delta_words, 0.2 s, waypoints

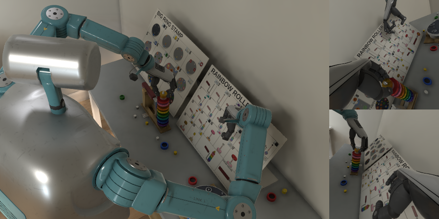R 209 973 844, -31 95 4, 11 0 99, 32, tips 16 14 109, 15 80 109, 7 44 74. L 3 981 1028, 0 100 0, -100 0 -5, 21, tips 15 -29 124, 25 -65 125, 6 -64 125. Base. Camera 1975, 1 72 69, 100 -1 0

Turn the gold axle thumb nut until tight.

R right 0 open 1t500500500i501500500m500500499 L ccw 1 open 2t500500500i500498500m500498500 B500500500
